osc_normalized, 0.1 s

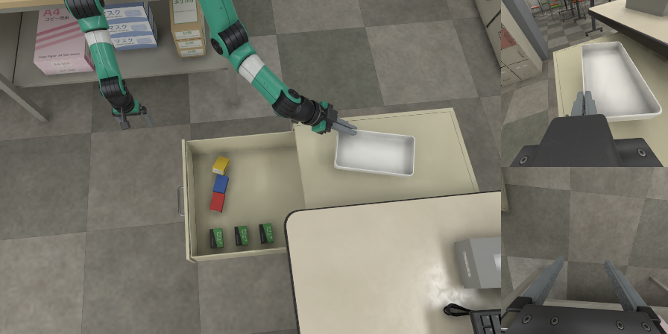R 273 34 492, 0 0 -100, 54 -84 0, 80. L 55 715 688, -32 78 -53, 94 32 -8, 3. Base. Camera 594 661 1670, -29 -16 -94, -46 89 -1

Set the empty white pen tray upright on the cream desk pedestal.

[0.000, 0.000, 0.000, 0.000, 0.000, 0.000, -1.00, -0.005, 0.001, -0.050, 0.001, -0.010, 0.010, 0.99, 0.000, 0.000, 0.000]
